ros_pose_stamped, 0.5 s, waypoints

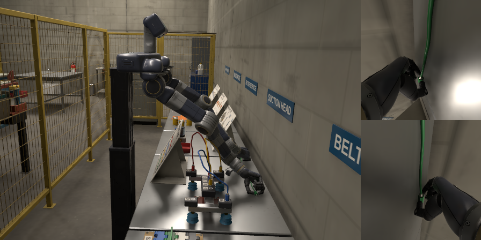R 600 -179 853, 16 -77 -62, 96 27 -8, 10, tips 17 30 106, 17 66 108, 6 44 74, -10 41 66, -22 39 59. L 596 307 854, -4 78 -62, -100 1 9, 9, tips 18 -29 106, 18 -64 108, 6 -43 74, -10 -40 66, -22 -39 59. Base. Camera 256 -1591 1569, -3 97 -23, 100 4 2
right_pose: {position: {x: 0.6000, y: -0.1789, z: 0.8533}, orientation: {x: 0.531, y: 0.728, z: -0.292, w: 0.321}}
right_gripper: {position: 0.0103}
right_thumb: {thumb_x: 0.0174, thumb_y: 0.0295, thumb_z: 0.1063}
right_index: {index_x: 0.0173, index_y: 0.0659, index_z: 0.1077}
right_middle: {middle_x: 0.0065, middle_y: 0.0436, middle_z: 0.0744}
right_ring: {ring_x: -0.0100, ring_y: 0.0407, ring_z: 0.0656}
right_little: {little_x: -0.0217, little_y: 0.0388, little_z: 0.0595}
left_pose: {position: {x: 0.5955, y: 0.3072, z: 0.8536}, orientation: {x: -0.619, y: 0.655, z: 0.332, w: 0.279}}
left_gripper: {position: 0.0093}
left_thumb: {thumb_x: 0.0177, thumb_y: -0.0293, thumb_z: 0.1065}
left_index: {index_x: 0.0177, index_y: -0.0639, index_z: 0.1079}
left_middle: {middle_x: 0.0064, middle_y: -0.0433, middle_z: 0.0743}
left_ring: {ring_x: -0.0101, ring_y: -0.0401, ring_z: 0.0657}
left_little: {little_x: -0.0218, little_y: -0.0388, little_z: 0.0593}
base: {forward: 0.0000, left: 0.0000, turn_left: 0.000}

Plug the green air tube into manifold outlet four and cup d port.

right_pose: {position: {x: 0.5962, y: -0.1787, z: 0.8479}, orientation: {x: 0.529, y: 0.730, z: -0.295, w: 0.316}}
right_gripper: {position: 0.0023}
right_thumb: {thumb_x: 0.0173, thumb_y: 0.0344, thumb_z: 0.1064}
right_index: {index_x: 0.0177, index_y: 0.0582, index_z: 0.1075}
right_middle: {middle_x: 0.0064, middle_y: 0.0437, middle_z: 0.0745}
right_ring: {ring_x: -0.0100, ring_y: 0.0407, ring_z: 0.0652}
right_little: {little_x: -0.0212, little_y: 0.0392, little_z: 0.0591}
left_pose: {position: {x: 0.5938, y: 0.3072, z: 0.8511}, orientation: {x: -0.618, y: 0.656, z: 0.334, w: 0.277}}
left_gripper: {position: 0.0008}
left_thumb: {thumb_x: 0.0175, thumb_y: -0.0344, thumb_z: 0.1047}
left_index: {index_x: 0.0181, index_y: -0.0566, index_z: 0.1059}
left_middle: {middle_x: 0.0057, middle_y: -0.0437, middle_z: 0.0737}
left_ring: {ring_x: -0.0101, ring_y: -0.0400, ring_z: 0.0657}
left_little: {little_x: -0.0215, little_y: -0.0388, little_z: 0.0593}
base: {forward: -0.0001, left: 0.0001, turn_left: 0.000}
